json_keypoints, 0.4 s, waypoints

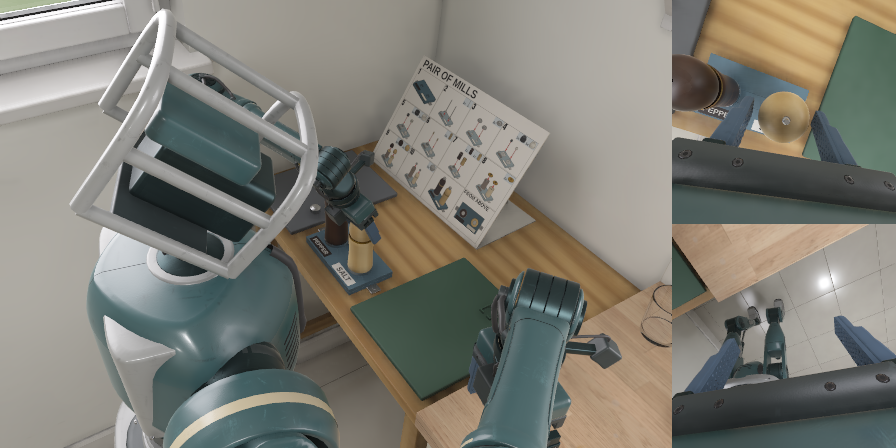R 333 -250 324, 0 0 -100, 0 -100 0, 110. L 383 327 134, 40 15 -90, 34 -94 0, 67. Base. Camera 15 -558 977, 25 71 -66, 95 -32 2
{"right": {"points": [333.3, -249.9, 444.4, 333.3, -184.8, 324.4, 333.3, -314.8, 324.4]}, "left": {"points": [335.1, 309.1, 243.0, 397.9, 285.6, 134.4, 368.4, 367.7, 134.6]}, "base": [0.0, 0.0, 0.000]}

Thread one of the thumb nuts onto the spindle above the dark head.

{"right": {"points": [333.2, -249.9, 444.5, 333.3, -184.9, 324.5, 333.2, -314.9, 324.5]}, "left": {"points": [335.8, 321.8, 288.4, 396.6, 299.0, 178.5, 364.6, 380.3, 178.7]}, "base": [-0.1, 0.1, 0.000]}
